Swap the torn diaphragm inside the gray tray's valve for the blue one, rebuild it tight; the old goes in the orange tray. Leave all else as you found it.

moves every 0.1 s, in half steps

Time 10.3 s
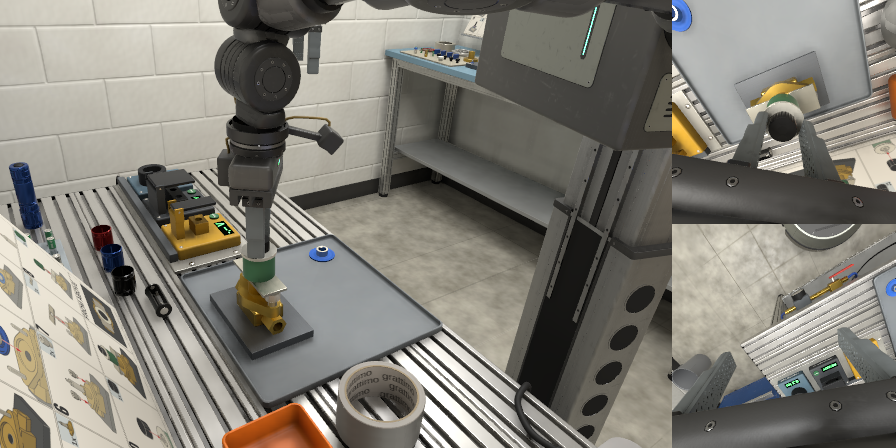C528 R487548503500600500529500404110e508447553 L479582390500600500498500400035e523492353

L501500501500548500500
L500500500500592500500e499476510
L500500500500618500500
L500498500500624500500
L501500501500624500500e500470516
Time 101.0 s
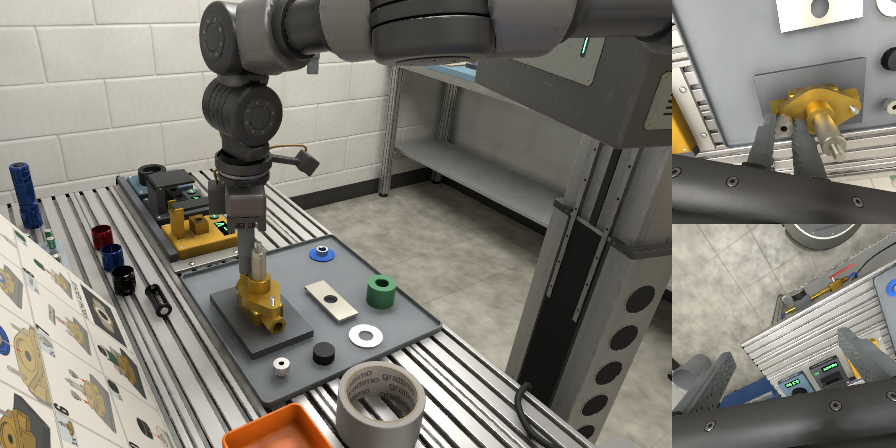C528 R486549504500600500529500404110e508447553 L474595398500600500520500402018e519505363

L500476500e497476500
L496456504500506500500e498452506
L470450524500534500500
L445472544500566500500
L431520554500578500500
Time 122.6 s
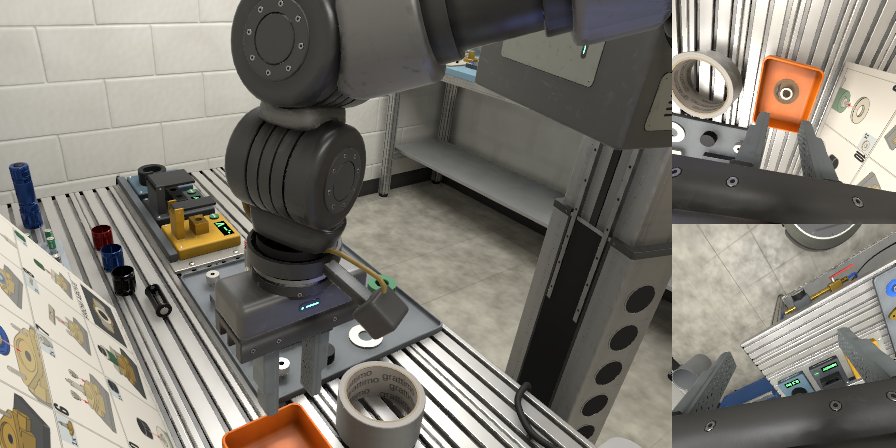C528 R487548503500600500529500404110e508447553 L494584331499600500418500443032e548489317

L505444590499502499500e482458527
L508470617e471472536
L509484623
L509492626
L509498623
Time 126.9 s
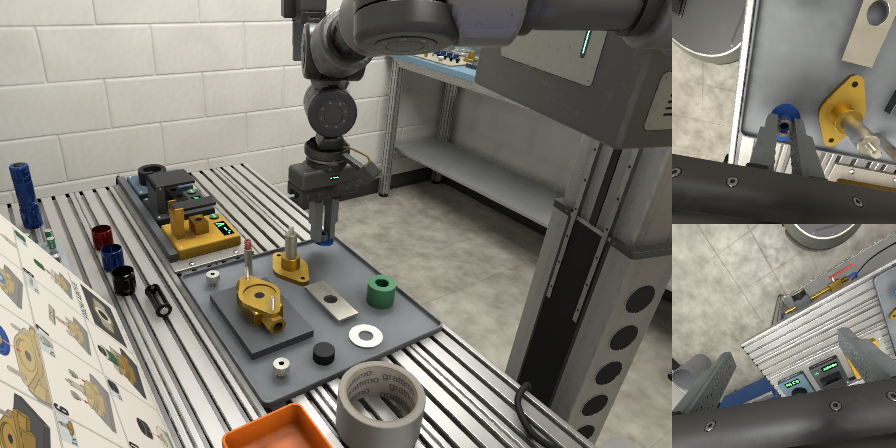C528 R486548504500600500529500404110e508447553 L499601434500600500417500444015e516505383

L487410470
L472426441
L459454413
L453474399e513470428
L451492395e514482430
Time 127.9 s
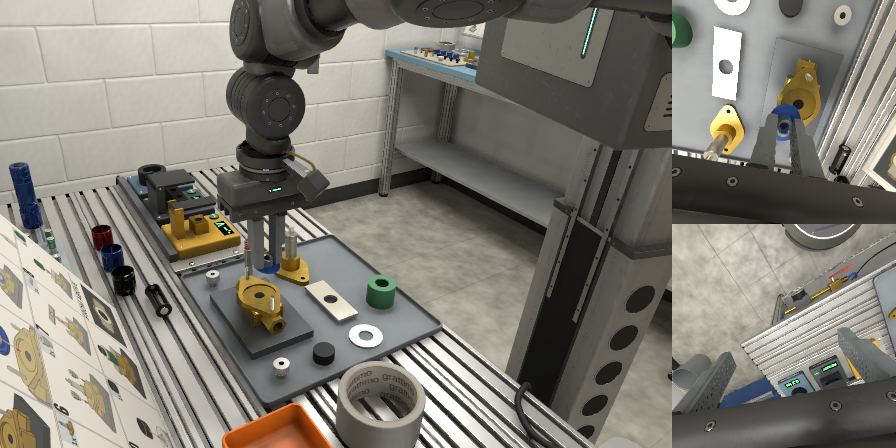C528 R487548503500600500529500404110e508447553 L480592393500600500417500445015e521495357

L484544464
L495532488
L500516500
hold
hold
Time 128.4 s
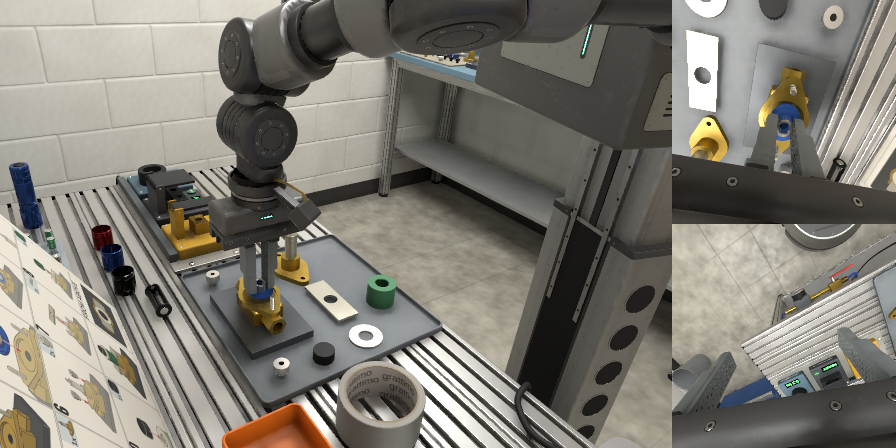C528 R487548504500600500529500404110e508447553 L479598390500600500417500445015e521500357

hold
hold
hold
L499502501
L500506500
L500508500
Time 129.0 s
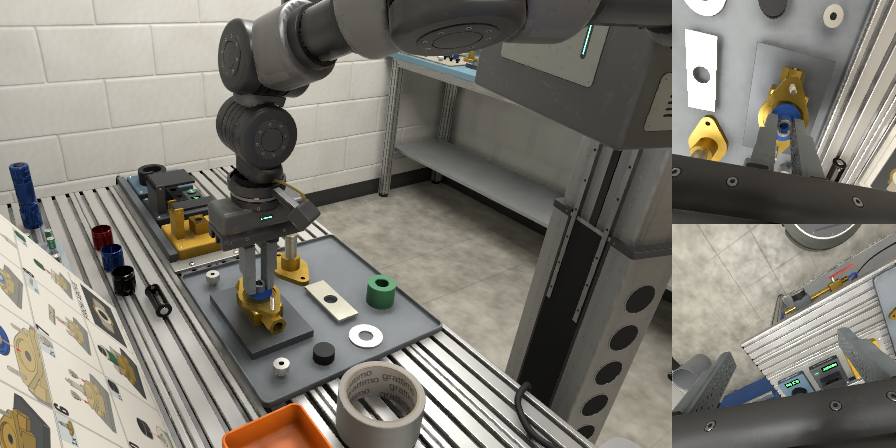C528 R487548504500600500529500404110e508447553 L479599390500600500417500445015e521500357

L500510500
L500508500
L500506500
L500502500
hold
hold
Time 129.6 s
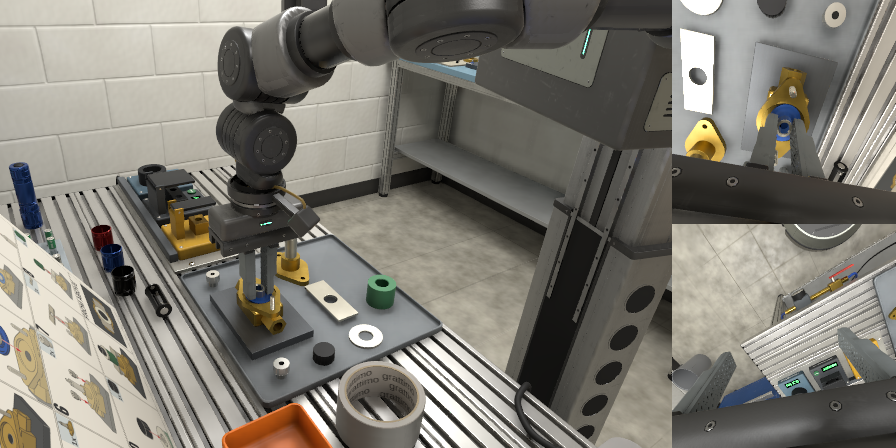C528 R487548504500600500529500404110e508447553 L479600390500600500417500445015e521501357

L500500500500500500517
hold
hold
hold
L501496501
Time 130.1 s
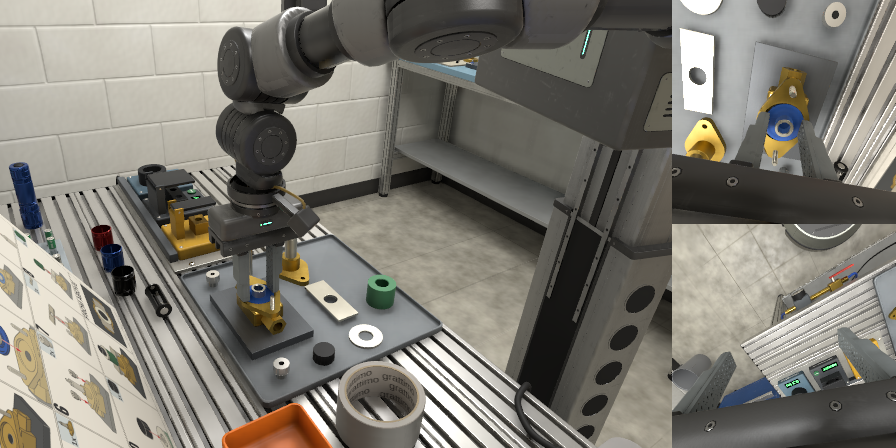C528 R487548503500600500529500404110e508447553 L479600390500600500417500445032e521501357

L501486501
L500478500
L501476499
L501482499
hold
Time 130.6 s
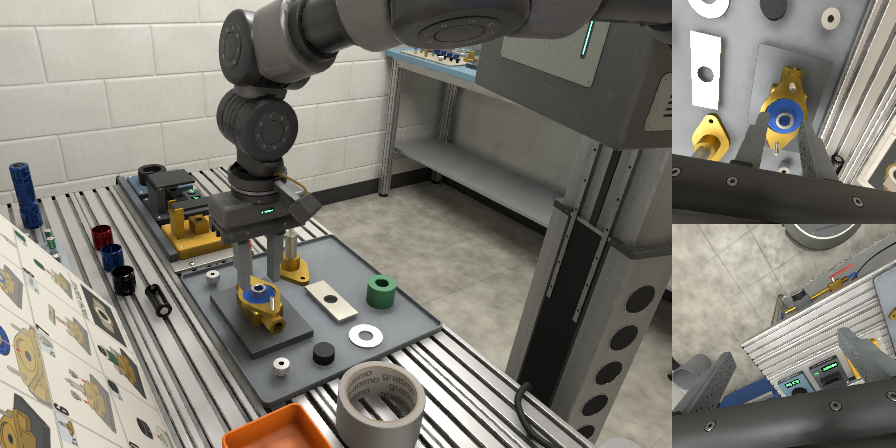C528 R487548504500600500529500404110e508447553 L479596390500600499417500445032e521498356

hold
hold
L496480510
L493462526501500501496
L484454558e489468546
L478468588500500500493
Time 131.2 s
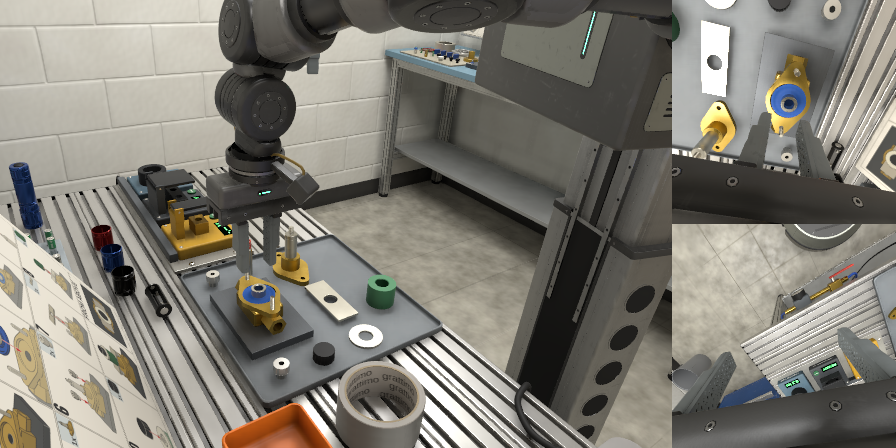C528 R487548503500600500529500404110e508447553 L477590395499600500417500444028e520495359

L471486608
L471506608
L477524584
L485530551
L494524522
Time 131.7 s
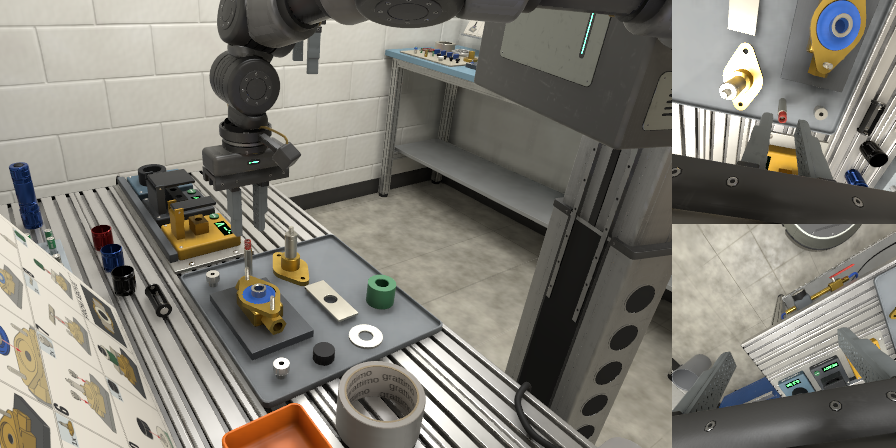C528 R486549504500600500529500404110e508447553 L471592417500600500417500444025e516499382

hold
hold
hold
hold
L499518499
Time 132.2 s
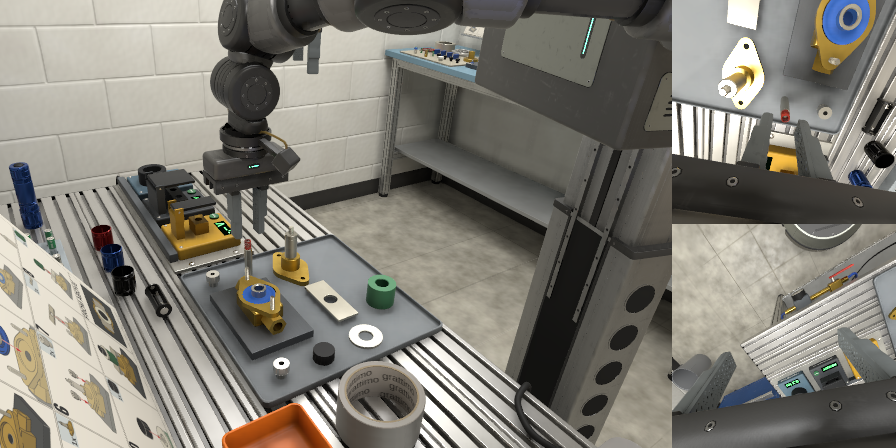C528 R487548503500600500529500404110e508447553 L471593418500600500417500444025e516500383

L500536497
L501552499
L500552500
L500544500
L500528500
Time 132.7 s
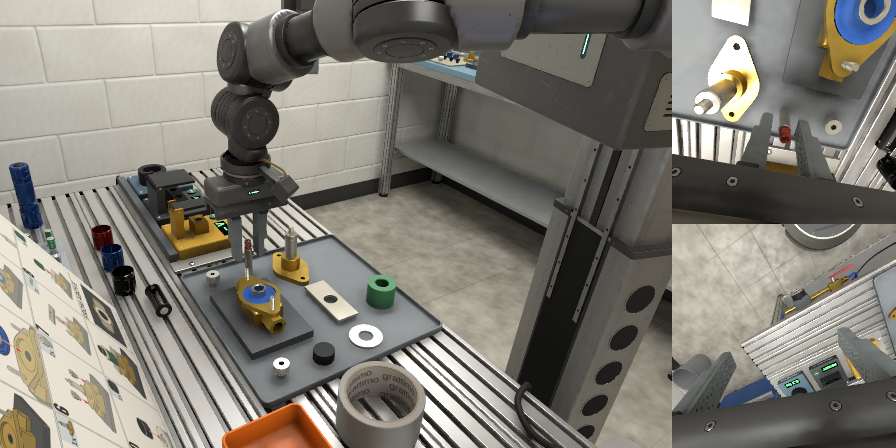C528 R486548503500600500529500404110e508447553 L471604418500600500417500445025e516508385

L499512499
hold
L501500499
L501500501500500500475
L500500500
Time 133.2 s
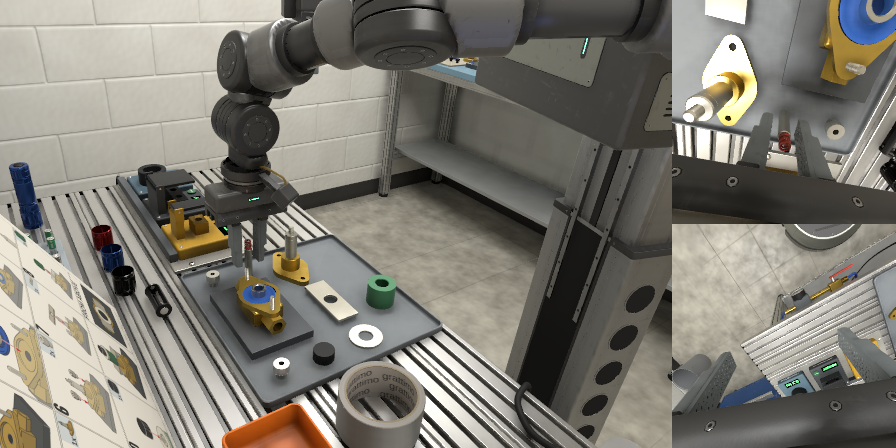C528 R487548503500600500529500404110e508447553 L471606418500600500417500444025e516509385

hold
hold
hold
hold
hold
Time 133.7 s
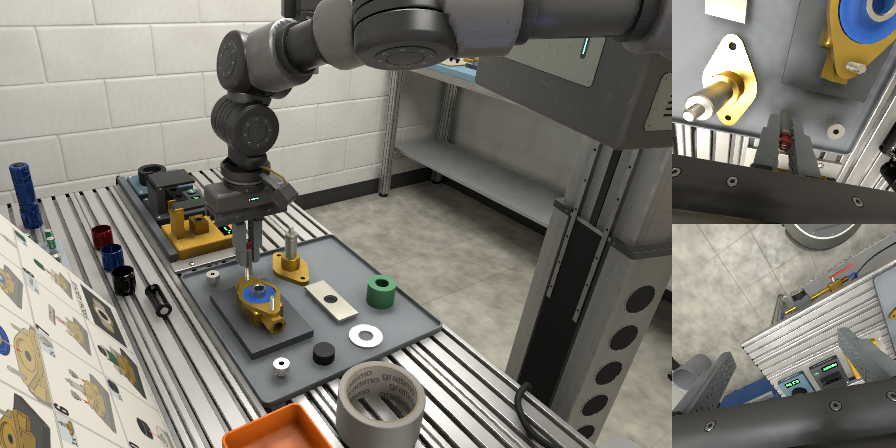C528 R487548503500600500529500404110e508447553 L471606418500600500417500444011e516509386

hold
L500480500
L501458499e498464490
L504428490e500438476
L509410478
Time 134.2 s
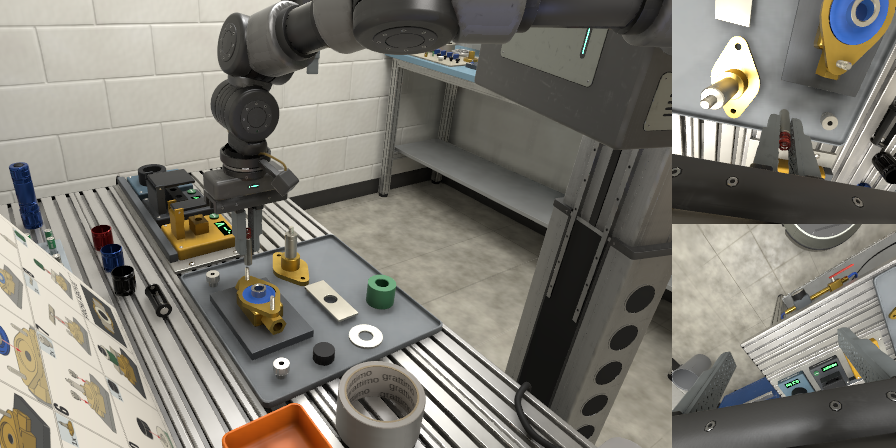C528 R486549504500600500529500404110e508447553 L471599417499600500417499444011e516503383

L512402460
L518412438
L523436416
L527458403
L527490406
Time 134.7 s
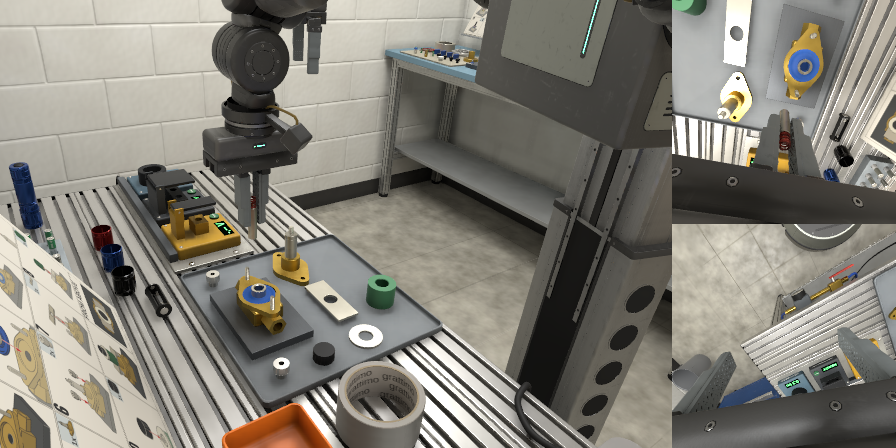C528 R487548504500600500529500404110e508447553 L476580401499600500417499444010e520488364

L524512422
L516526452
L504524480
L500516497e499506501
Le499498504
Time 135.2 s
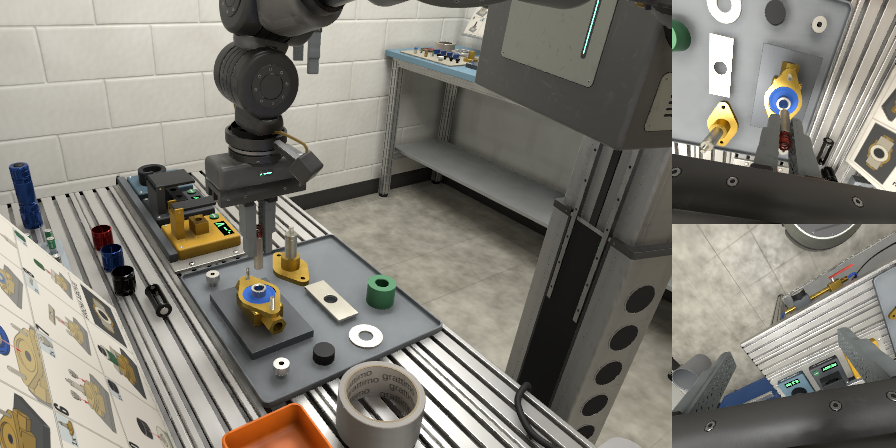C528 R486548503500600500529500404110e508447553 L479584390500600500417500444011e522490355

hold
hold
hold
L500518500
L501534501
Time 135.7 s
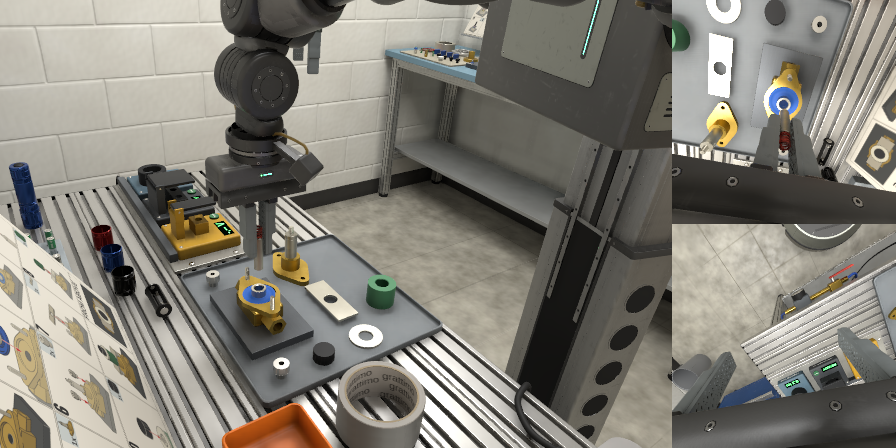C528 R487548503500600500529500404110e508447553 L479584390500600500417500444011e522490355

L501540501
L500526500
L501514499
hold
hold
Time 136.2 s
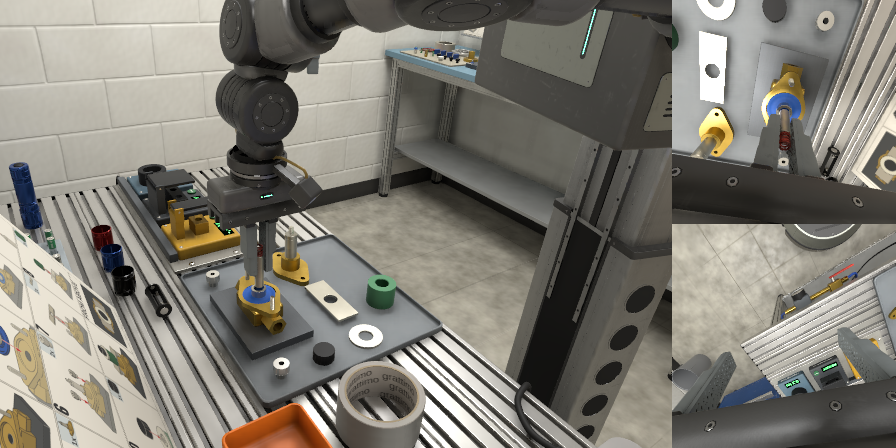C528 R486548503500600500529500404110e508447553 L479591390500600500417500444011e522495355

L500500500
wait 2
L500502500
L500504500
L500508500
L500510500
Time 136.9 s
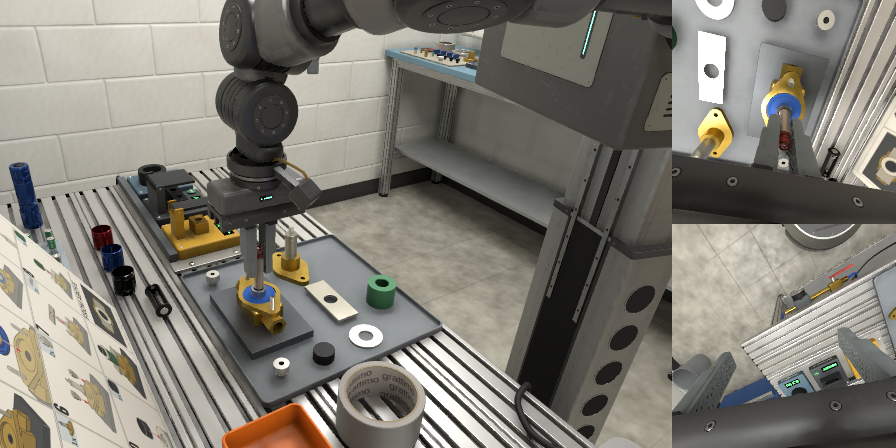C528 R487548503500600500529500404110e508447553 L479592390500600500417500444011e521495356

L500510500
L501512499
L500512500
L500508500
L500502500
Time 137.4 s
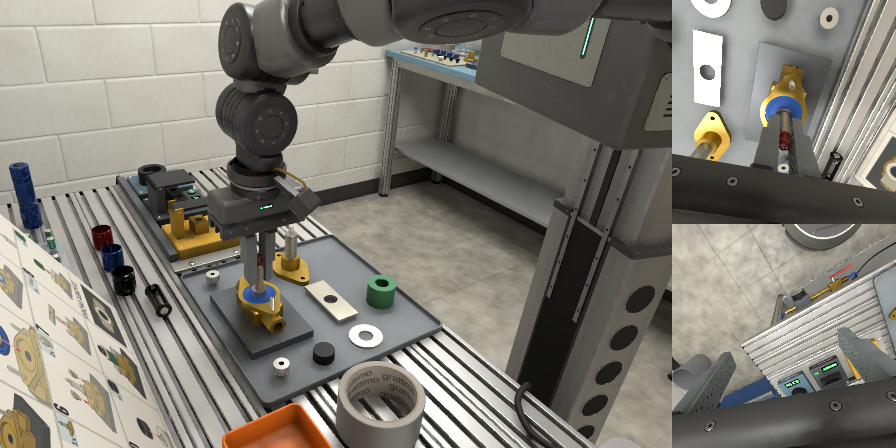C528 R487548503500600500529500404110e508447553 L479595391500600500417500444011e521497356

hold
hold
L500500500501500499513
hold
hold
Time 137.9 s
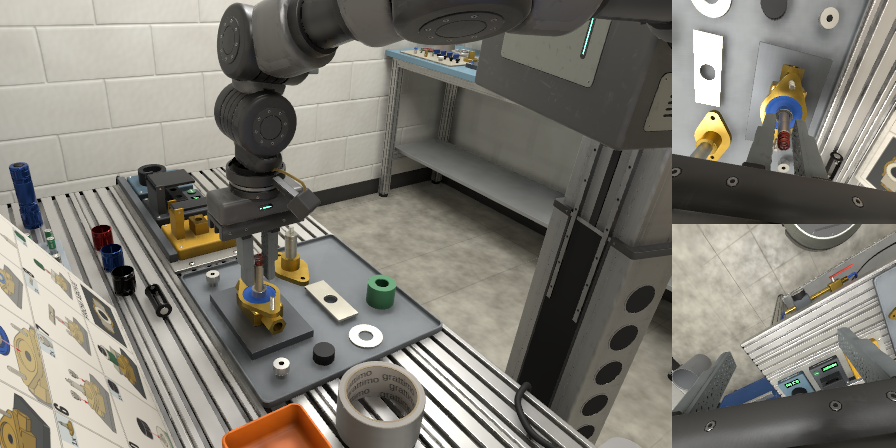C528 R487548503500600500529500404110e508447553 L479595391500600501417501444024e521498356

hold
L500488500
L501466499
L501434501
L503408505e507432501
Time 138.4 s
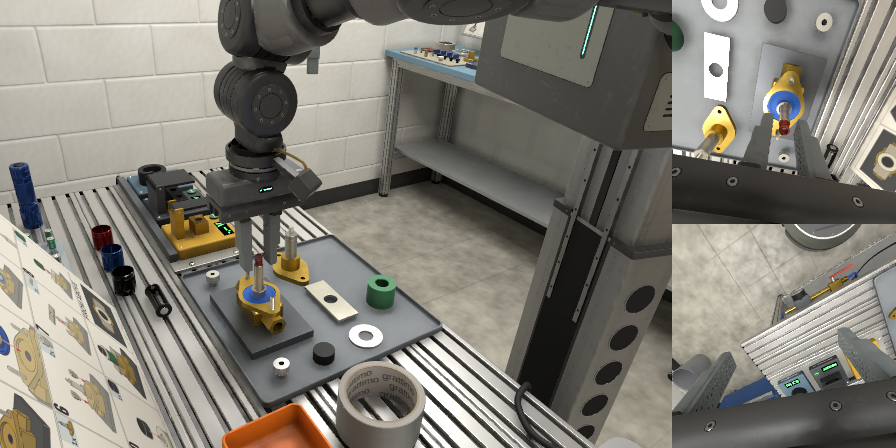C528 R486548503500600500529500404110e508447553 L479587391500600501417500444024e522494355

L506406529500500500503
L518428564
L529466597499500499505
L529496609
L529528606
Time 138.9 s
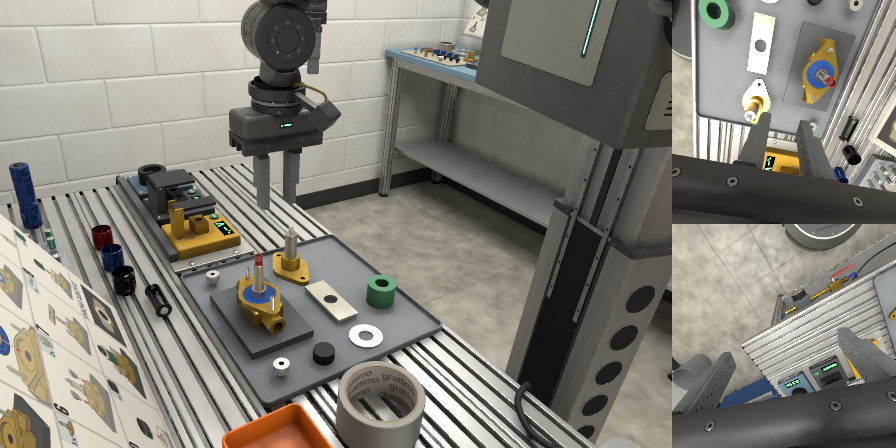C528 R487548504500600500529500404110e508447553 L484575409500600500417500444029e521484363

L527554593
L520564568500498500500
L511562539
L505546515501500501503
L502524504
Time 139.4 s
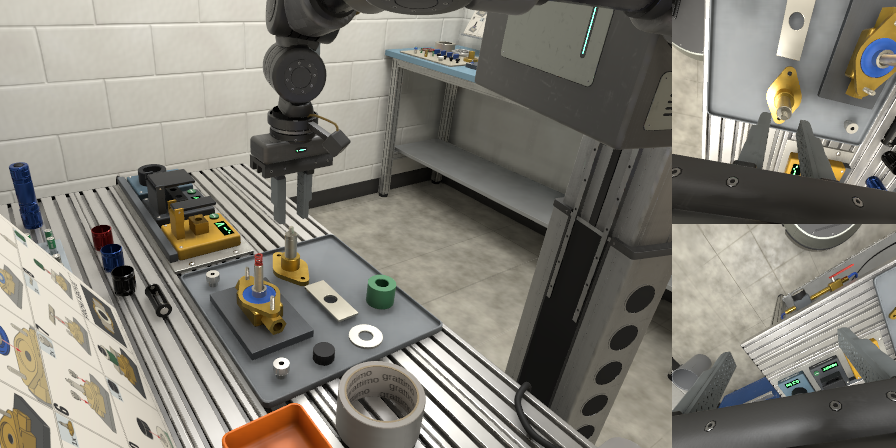C528 R486548504500600500529500404110e508447553 L487589422500600500417500444031e517495375

hold
hold
hold
hold
hold
L500520497e499508501
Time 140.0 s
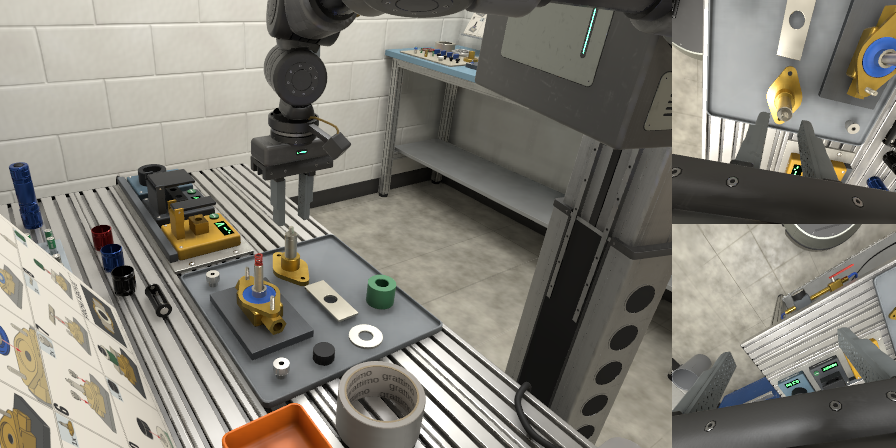C528 R486548504500600500529500404110e508447553 L487589422500600500417500444032e517495374

L500540497e498520506
L501558499
L500558500
L501550501
L500534500
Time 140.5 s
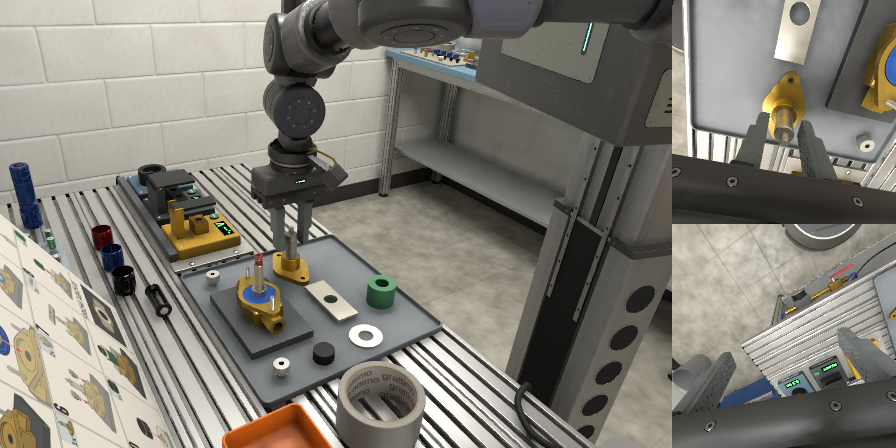C528 R486549504500600500529500404110e507447553 L487601422500600500417500444032e517503376

hold
L501506499
hold
L500500500500498500468
hold
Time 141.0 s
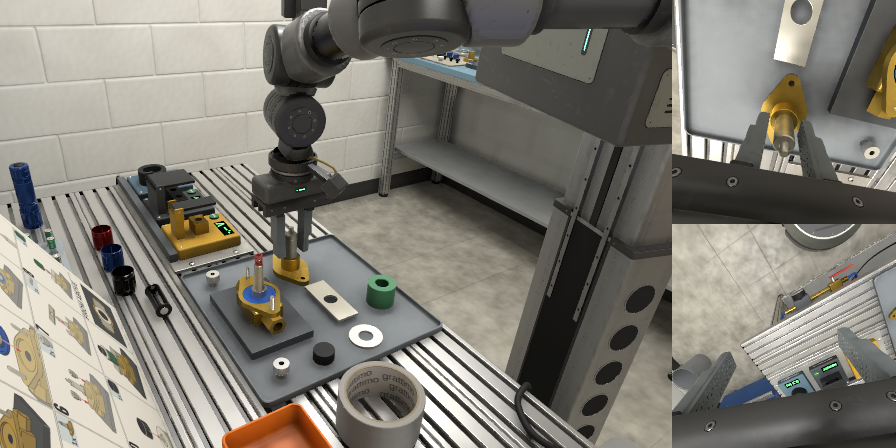C528 R487548503500600500529500404110e507447553 L487603421500600500418500443032e517504376

L500500500500500500500
hold
hold
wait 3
L500480500
L500456497
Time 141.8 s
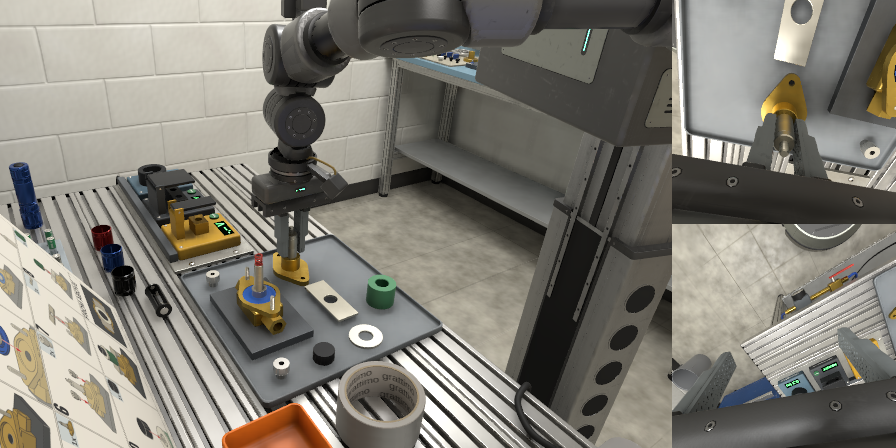C528 R486549504500600500529500404110e507447553 L487602421500600500417500444019e517504376

L497424495
L499402489
L494392479
L491392465e514418469
L485402447e521408465
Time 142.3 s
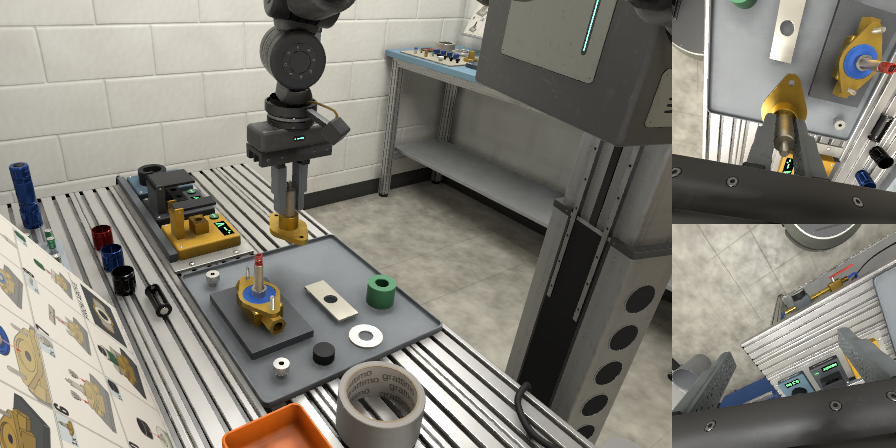C528 R487548504500600500529500404110e508447553 L486580418500600500417500444019e518489370

L482412430e525414460
L478432413500502500500e525440450
L474452402e524466443
L474482405e518486449
L478508419e510504461
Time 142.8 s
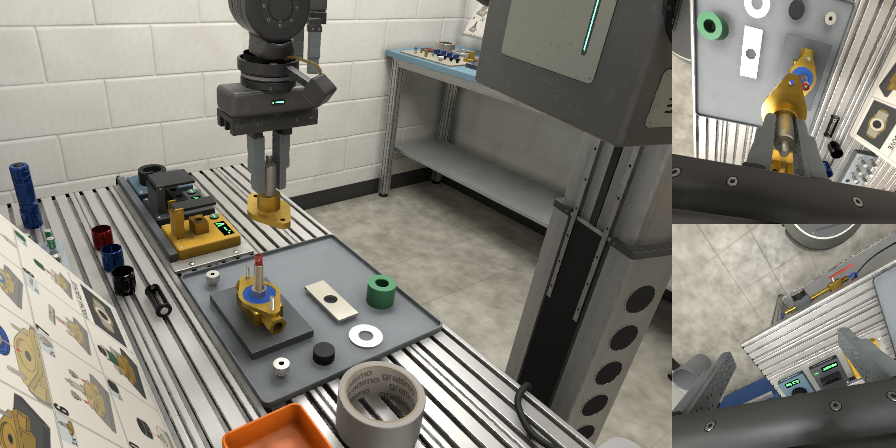C528 R487548503500600500529500404110e508447553 L481566397500600500417500445019e524475358

L487522448e504512477
L493520478
L500512500
L501504501
hold
